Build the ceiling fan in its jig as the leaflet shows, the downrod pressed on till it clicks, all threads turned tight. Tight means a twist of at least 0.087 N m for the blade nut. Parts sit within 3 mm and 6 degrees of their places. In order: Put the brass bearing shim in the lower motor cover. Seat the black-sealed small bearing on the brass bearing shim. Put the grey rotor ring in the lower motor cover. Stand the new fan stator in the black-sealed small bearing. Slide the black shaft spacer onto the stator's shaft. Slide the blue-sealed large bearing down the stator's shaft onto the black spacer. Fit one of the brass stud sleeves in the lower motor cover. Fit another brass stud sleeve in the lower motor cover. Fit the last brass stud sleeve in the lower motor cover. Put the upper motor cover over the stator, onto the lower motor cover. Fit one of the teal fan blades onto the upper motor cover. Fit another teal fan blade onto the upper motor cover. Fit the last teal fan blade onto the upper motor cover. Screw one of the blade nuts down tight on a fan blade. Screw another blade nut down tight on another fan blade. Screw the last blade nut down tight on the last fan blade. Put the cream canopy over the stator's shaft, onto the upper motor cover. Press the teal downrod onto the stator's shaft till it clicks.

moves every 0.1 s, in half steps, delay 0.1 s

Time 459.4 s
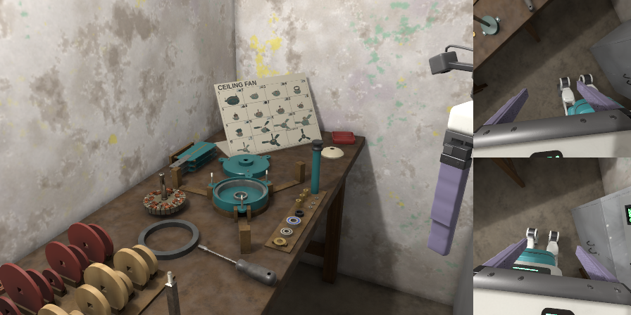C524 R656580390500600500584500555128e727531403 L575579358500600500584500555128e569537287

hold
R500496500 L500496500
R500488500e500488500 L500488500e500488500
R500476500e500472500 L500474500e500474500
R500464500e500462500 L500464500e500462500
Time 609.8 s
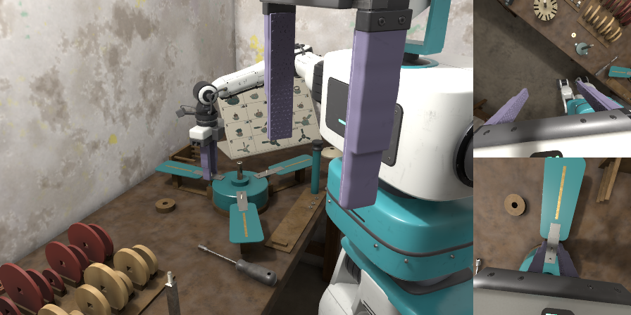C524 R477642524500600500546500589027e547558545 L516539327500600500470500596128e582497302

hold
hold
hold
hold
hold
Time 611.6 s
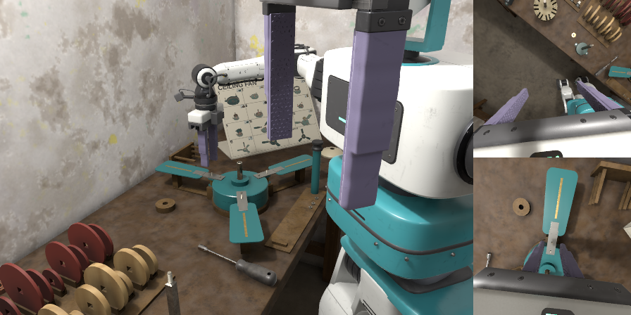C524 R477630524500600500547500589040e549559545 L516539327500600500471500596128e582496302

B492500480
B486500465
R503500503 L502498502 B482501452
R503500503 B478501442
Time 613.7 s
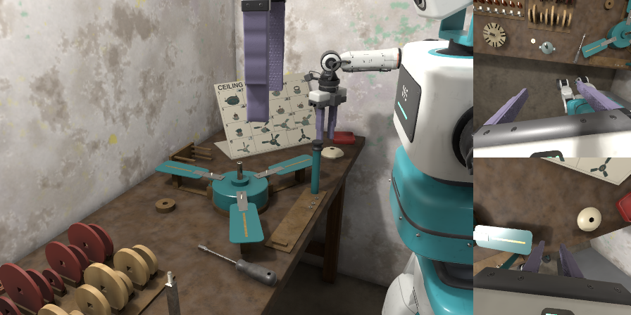C524 R575630564500600500585500553040e648558547 L510539374500600500522500598128e555496319

R490478471500506500480
R483460447500512500500
R476444425500518500500
R470434412500520500500
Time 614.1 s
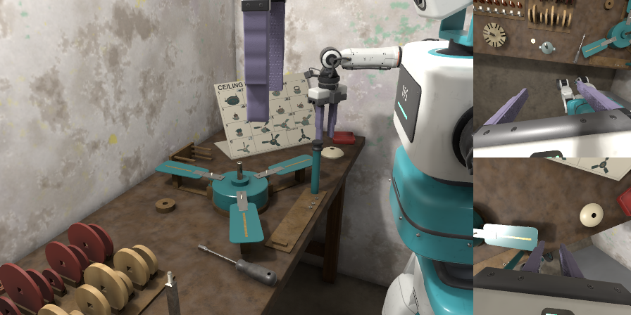C524 R572623555500600500588500547032e646558547 L510539374500600500522500597128e555496319

R468430405498522500500
R468438403498522500500
R467450399498522500500
R464472394498524500500
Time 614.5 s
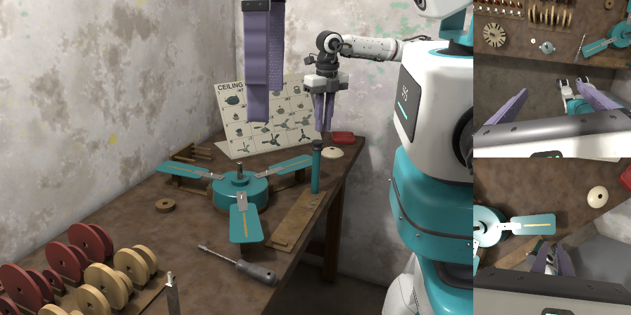C524 R565609534499600501595500532020e635555552 L510539374500600500522500597128e555496319

R463494389498526500500
R461510387498526500500
R465520390496526499500e399476504
R471536408496522501500e413482497
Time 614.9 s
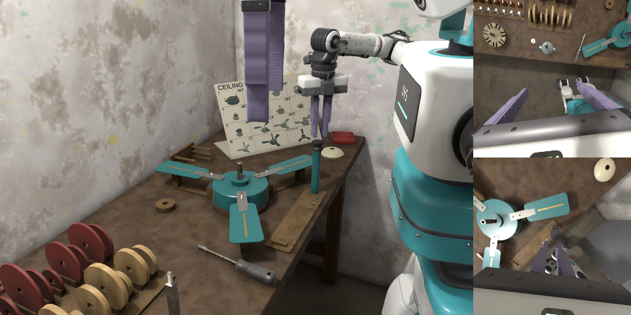C524 R557608510500600501599500513020e613550554 L510539374500600500522500597128e555496319

R478552434498516502500e435494496
R487574464
R493590486498502502500
R497596497
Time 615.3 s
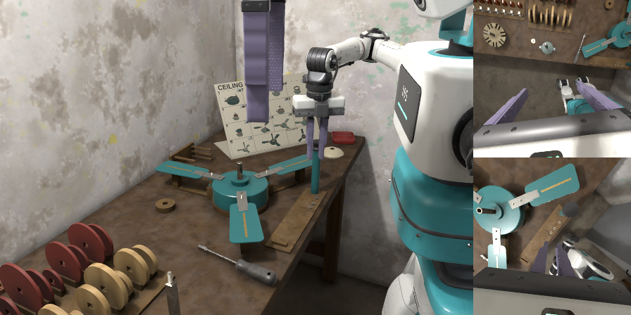C524 R553621498500600500600500503020e602552554 L510539374500600500522500598128e555496319

R498596500
R500592500
R500582500
R500560500
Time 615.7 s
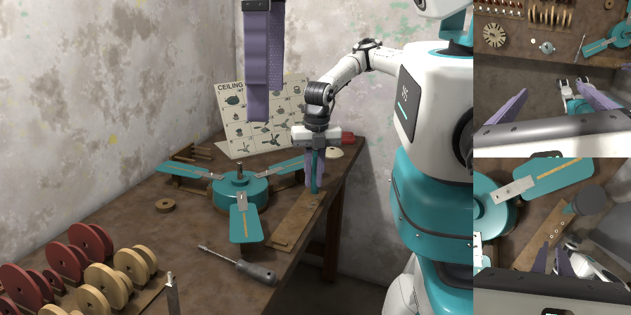C524 R553642498500600500600500503020e600559553 L510539374500600500522500597128e555496319

R500536500e492506498
R500516500
hold
hold
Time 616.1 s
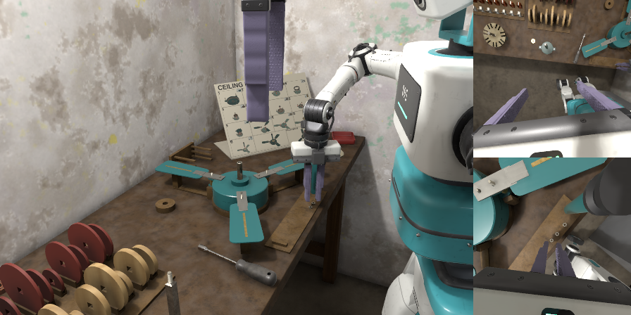C524 R553649497500600500600500503020e599560553 L510539374500600500522500597128e555496319

hold
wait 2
R498498500
hold
hold
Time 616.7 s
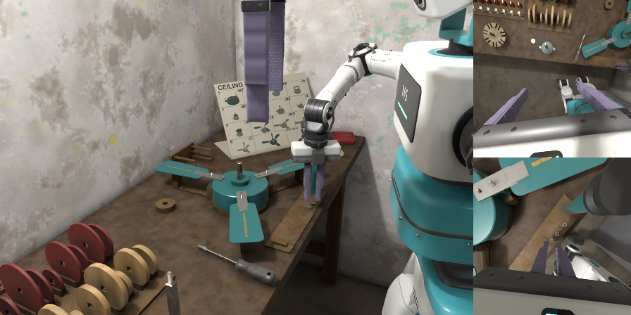C524 R552649497500600500600500503020e599559553 L510539374500600500522500598128e555496319

hold
R500498502500514500500
R500496502500530500500
R500492502500552500500
R497488503500572500500
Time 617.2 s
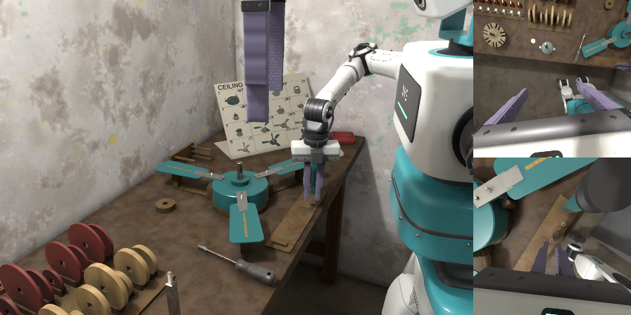C524 R552648498500600500599500487020e599560553 L510539374500600500522500597128e555496319

R497488503500584500500
R497490503500588500500e502498500
R499498504498578500500e500496498
R497508503500564500500
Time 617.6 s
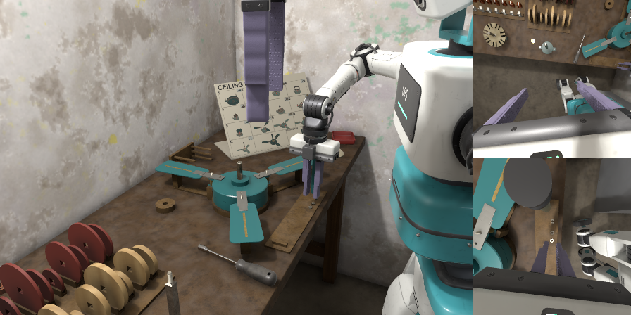C524 R552646499500600500572500430020e600559553 L510539374500600500522500597128e555496319

R498516502500540500500
R500518502500518500500
R502512500
hold
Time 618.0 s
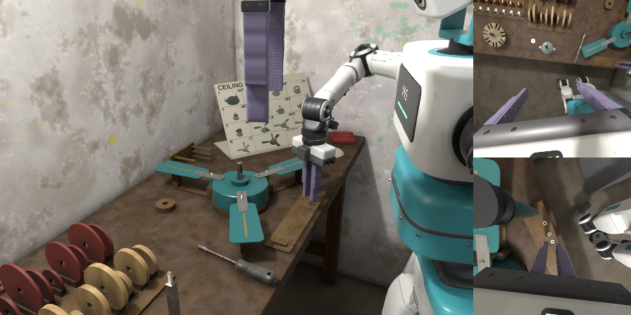C524 R552649499500600500551500414020e599561553 L510539374500600500522500597128e555496319

hold
hold
R500506500
R500516500
R500526500
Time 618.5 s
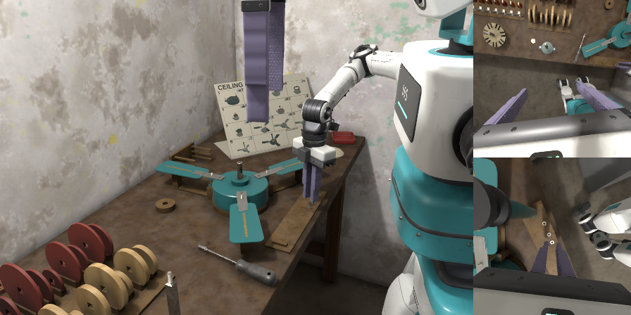C524 R552651499500600500552500414020e599561553 L510539374500600500522500597128e555496319

R500534500
R500530502
R500518500
R500508500
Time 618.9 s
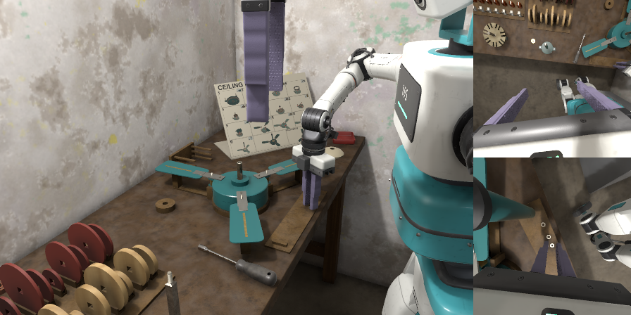C524 R552657499500600500552500414020e598563552 L510539374500600500522500597128e555496319

hold
hold
R500500500500500500480
hold
hold
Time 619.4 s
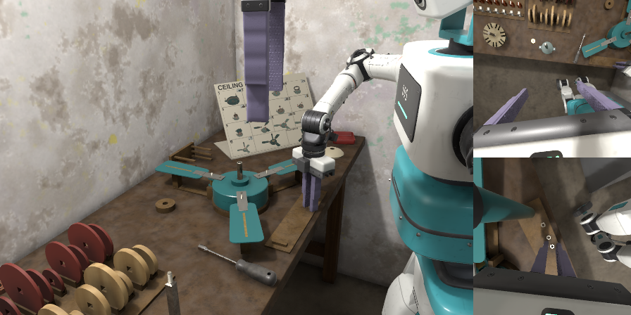C524 R552657499500600500552500414018e598564552 L510539374500600500522500597128e555496319

hold
hold
hold
R500486500
R500470500
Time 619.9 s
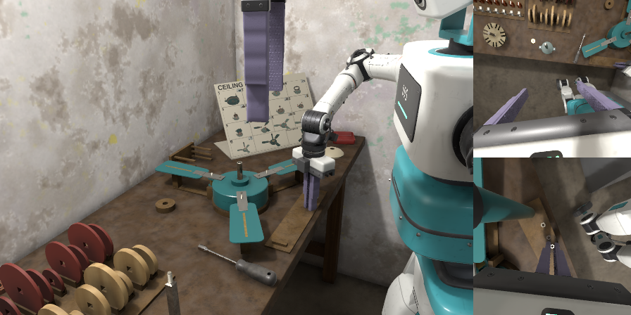C524 R552657499500600500552500414009e598563552 L510539374500600500522500597128e555496319

R498448500500496500500
R492434498500486500500
R479440495500466498500
R467456491500444498500e466478495
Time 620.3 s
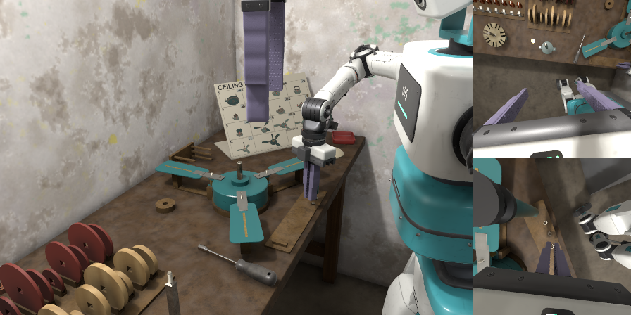C524 R550645499499600500559500419009e598559553 L510539374500600500522500597128e555496319

R455472490500426500500
R449480489500414500500
R448484486500410500500
R445484488500410502500
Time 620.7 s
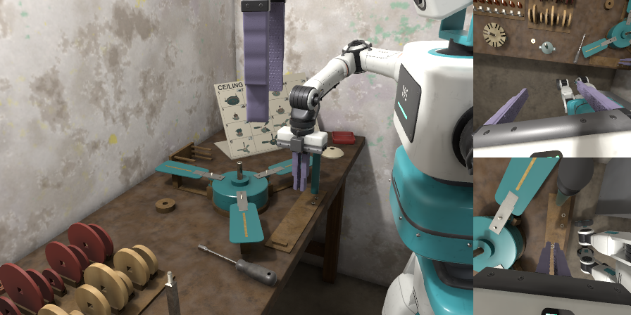C524 R539638496500600500597500474009e588557550 L510539374500600500522500597128e555496319

R447484488500410502500
R447486488500408500500
R447484488502408500500e453486479
R448484486502410502500e460484479
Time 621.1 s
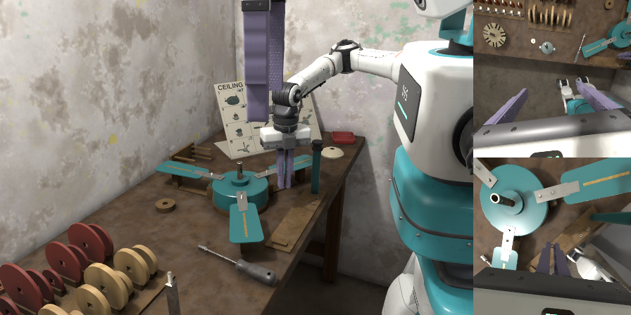C524 R528635494500600500594500534009e578555546 L510539374500600500522500597128e555496319

R448484486500410502500
R447484488500408500500
R445484488500408500500
R448484486500410500500
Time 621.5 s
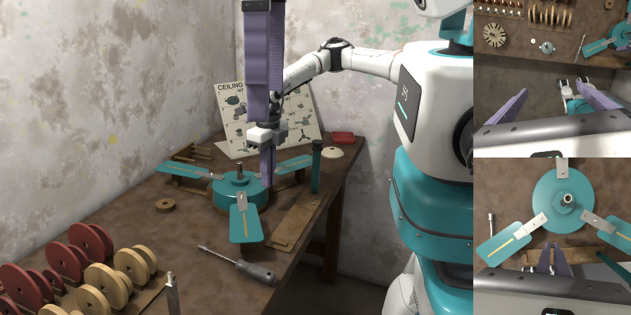C524 R516632491500600500549500587009e569553541 L510539374500600500522500597128e555496319

R448484486502410502500
R450486487502410502500
R455498490500422500500e467496472
R463510492500438500500e476500478
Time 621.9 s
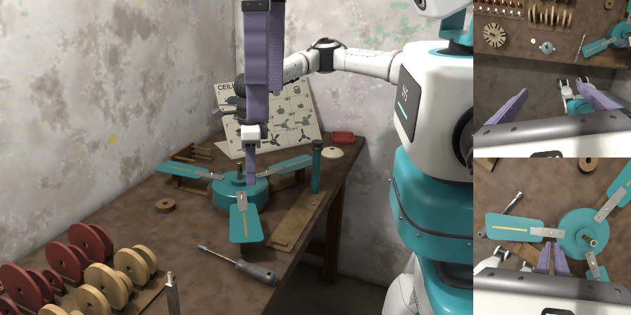C524 R505629488500600500484500599009e562553534 L510539374500600500522500597128e555496319

R479516495500462502500e487502487
R490518498502482502500e493510494
Re497508497
R500504500500498500500
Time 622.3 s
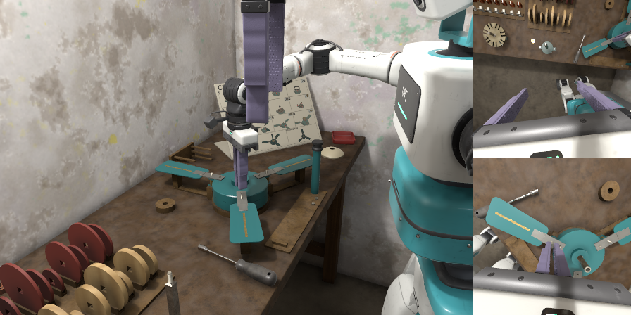C524 R501632487500600500460500592009e559554532 L510539374500600500522500598128e555496319

hold
hold
R502504500
R503510503
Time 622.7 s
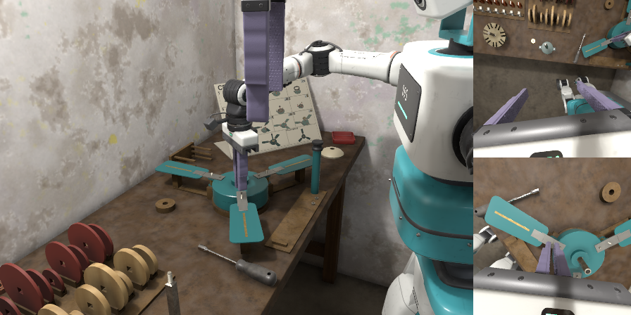C524 R501632487500600500459500591009e560554532 L510539374500600500522500597128e555496319

R503522503
R504532501
R502530500
R500520500
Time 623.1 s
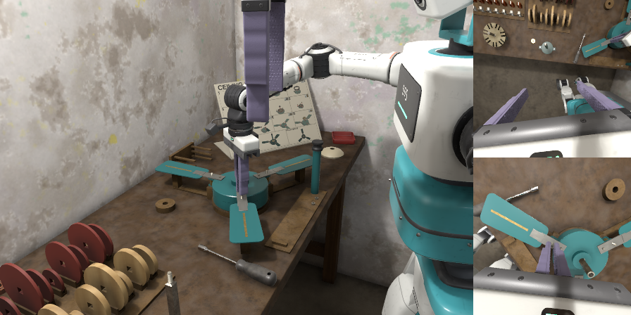C524 R502638487500600500459500591009e560557533 L510539374500600500522500597128e555496319

R500512500
hold
hold
R502502500500550500500
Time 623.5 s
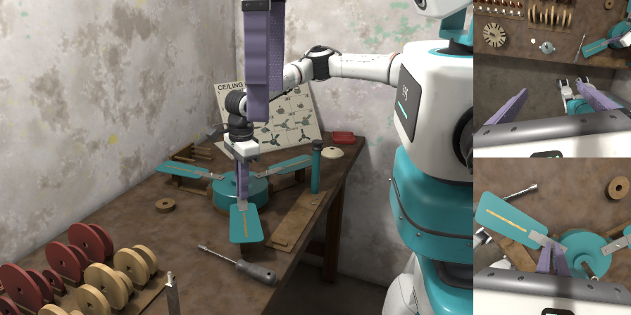C524 R501639487500600500459500591009e560557532 L510539374500600500522500597128e555496319

R502502500500598500500
R502502500498614500500e500500500
R502502500498616500500
R502502500500616500500
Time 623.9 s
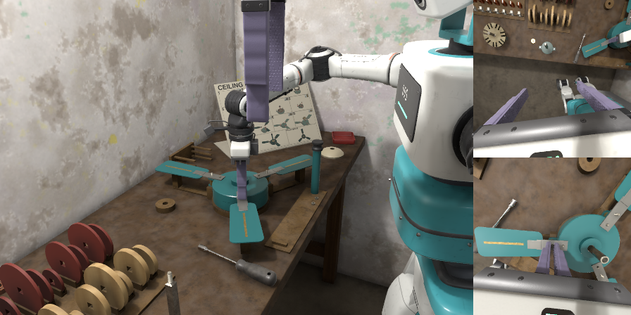C524 R501639487500600500528500596009e560558533 L510539374500600500522500597128e555496319

R502502500500616498500
R502502500498616500500e498496500
R502502500500616500500
R502502500500616500500
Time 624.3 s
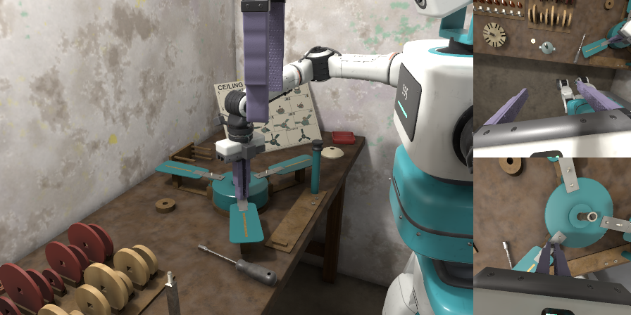C524 R501639487499600500592501538009e559557532 L510539374500600500522500598128e555497319

R502502500498616500500
R502502500498616500500
R502502500500616498500
R502502500500614498500
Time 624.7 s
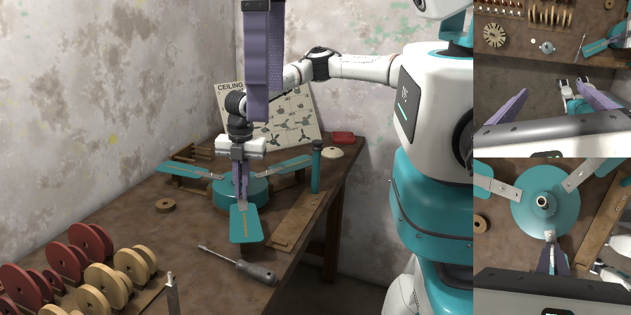C524 R501639487499600500588500452009e559558532 L510539374500600500522500597128e555497319

R502502500500614500500
R502502500498616500500
R502502500498616500500e500500500
R502502498500616500500
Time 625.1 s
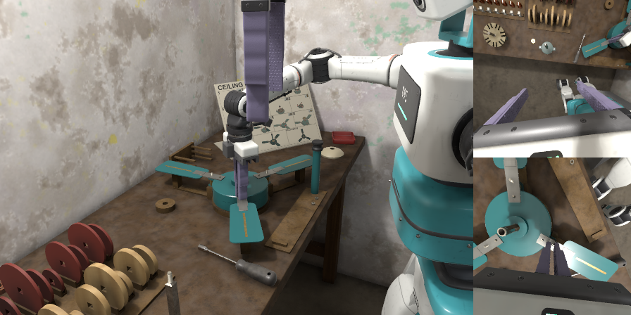C524 R501640487500600500518500402009e560559532 L510539374500600500522500597128e555496319

R502502498500614500500
R502502498498614500500
R502502498498616500500
R502502498498616500500e500500500
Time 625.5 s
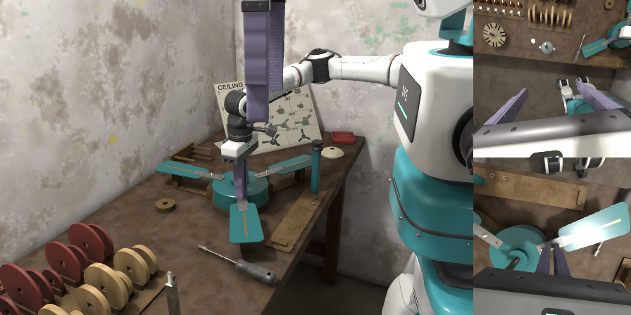C524 R501640487499600500435500424009e560560533 L510539374500600500522500597128e555496319

R502502498498616500500
R502502498498616500500
R502502498498614500500
R502502498498612500500
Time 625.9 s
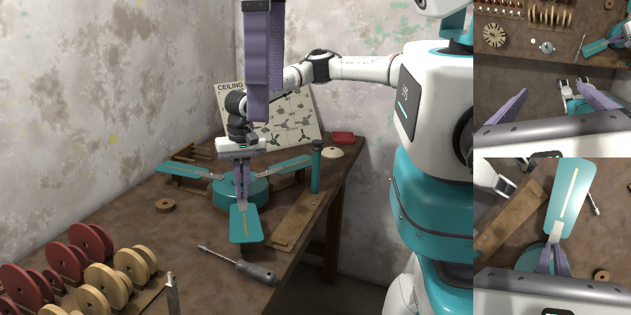C524 R501640487499600500400499503009e560560533 L510539374500600500522500597128e555496319

R502502498498602500500e500502500
R500502498500562500500
hold
R500502500498502500500
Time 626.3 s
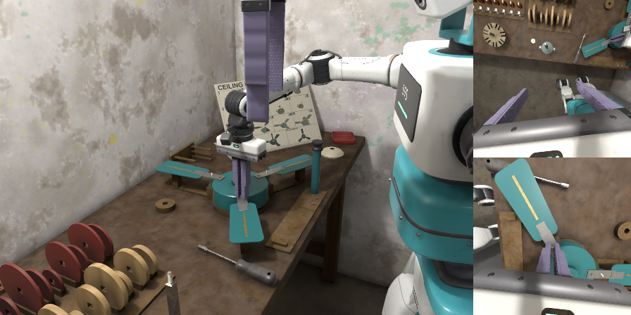C524 R501640487500600500419499559009e560560533 L510539374500600500522500598128e555496319

hold
R500502500500500500510
R500502500500500500507
hold
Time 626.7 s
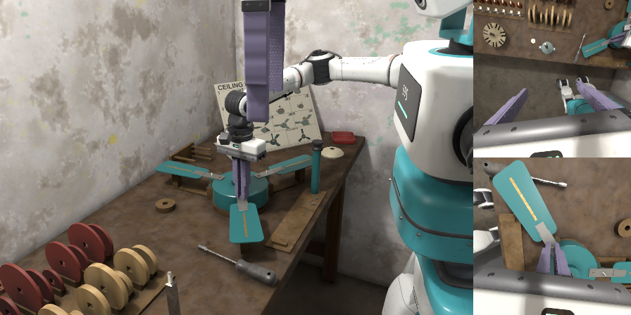C524 R501640487500600500420500559011e560561533 L510539374500600500522500598128e555496319

hold
R500500500500490500500
R500498500500450500500
R498498500500408500500
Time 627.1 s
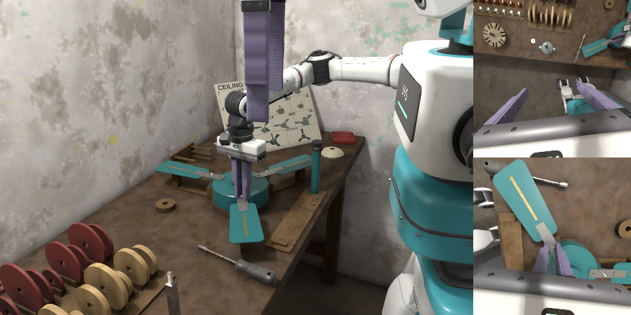C524 R502640487500600500415500552016e560561533 L510539374500600500522500597128e555496319

R498498500500388500500
R500498498502384500500
R500498498502384500500e498488500
R500498498500384500500
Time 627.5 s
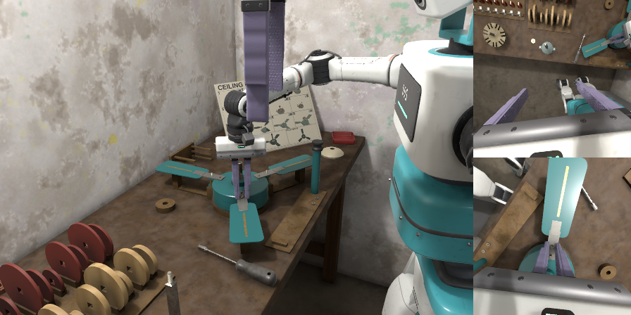C524 R501640487500600500404500471016e560560532 L510539374500600500522500598128e555496319

R500498500500384500500
R500498502500386500500
R500500500500386500500
R500500500500384500500
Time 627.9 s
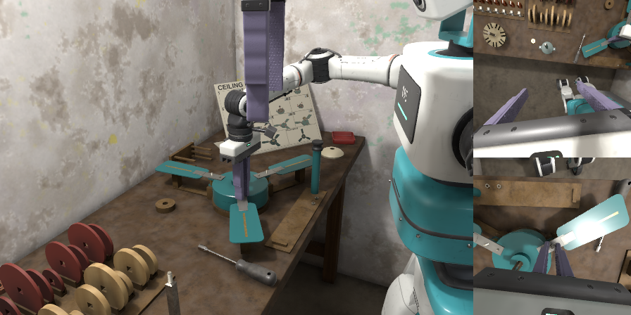C524 R501639487500600500462500407016e560559532 L510539374500600500522500597128e555497319

R500500500500384500500
R500500500500384500500e500494500
R500500500500384500500
R500500500500384500500
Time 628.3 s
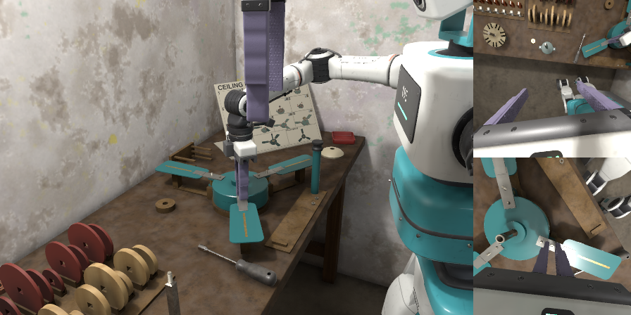C524 R501639487500600500549500413016e560558532 L510539374500600500522500597128e555496319

R500502500500386500500
R500500500500386500500
R500500500500384500500
R500500500500384500500e500494500
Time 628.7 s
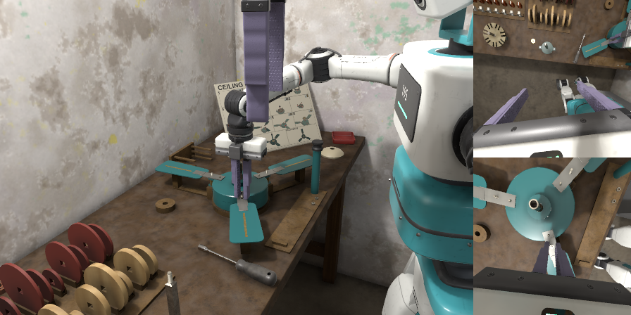C524 R501639487500600500598500483016e560559532 L510539374500600500522500597128e555496319

R500500500500384500500
R500500500500384500500
R500500500500384500500
R500500500500386500500
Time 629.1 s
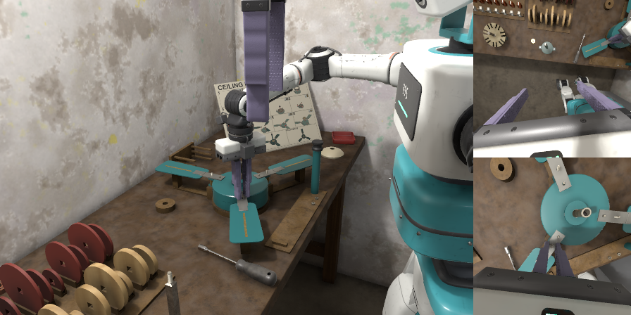C524 R501639487500600500575500566016e560558532 L510539374500600500522500598128e555496319

R500500500502396500500
R500500500502414500484
R500500500500450500500
R500500500500482500500
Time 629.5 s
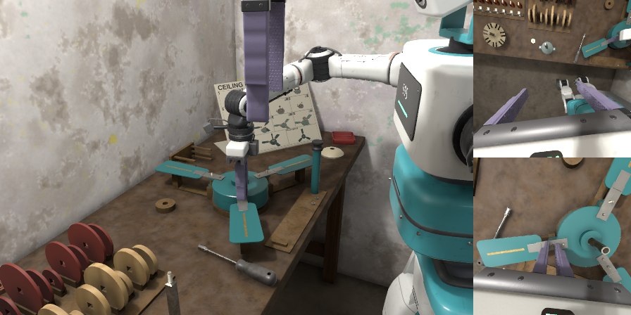C524 R501639487500600500514500599016e560558532 L510539374500600500522500598128e555496319

hold
hold
hold
R500500500500510500500
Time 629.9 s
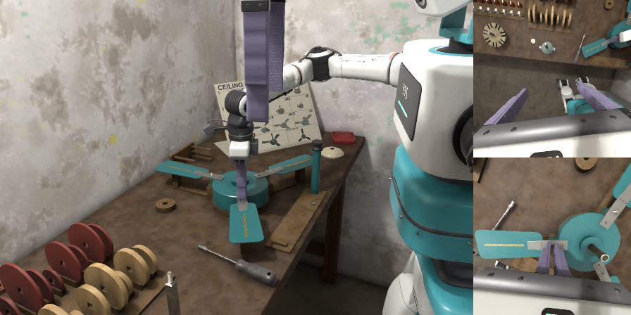C524 R501639487500600500510500600009e560558532 L510539374500600500522500597128e555496319

R500500500500550500500e498492500
R500500500500594500500
R500500500500612500500
R500500500500614500500
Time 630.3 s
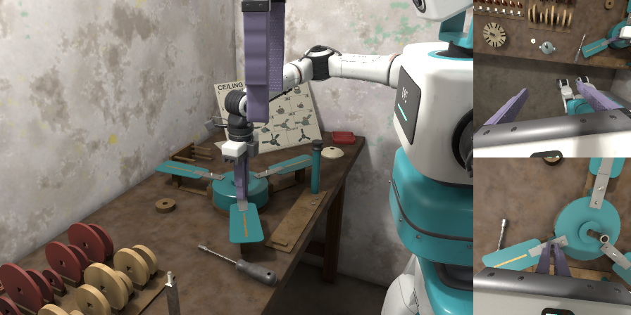C524 R501639487500600500564500576009e559557532 L510539374500600500522500598128e555497319

R500500500498616500500
R500500502500616500500
R502500502500616500500
R502500502500616500500
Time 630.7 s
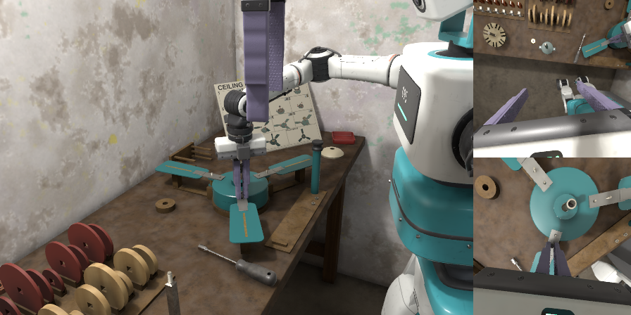C524 R501639487500600500600500498009e559559532 L510539374500600500522500598128e555497319

R502500502500614500500e500496500
R502500500500614500500
R504500501500616500500
R504500501500616500500
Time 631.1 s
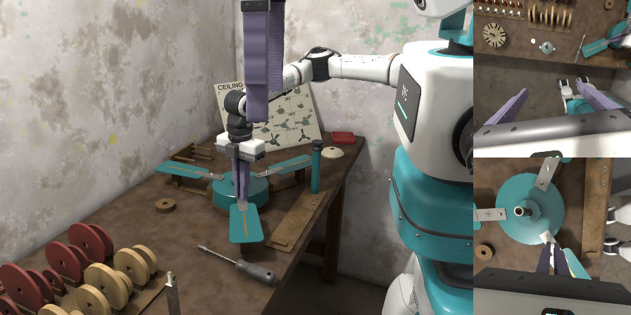C524 R501639487499600500562500421009e560559532 L510539374500600500522500597128e555496319

R504500501500616500500
R504500501500616498500
R504500501498616498500e500500500
R504500499498614500500
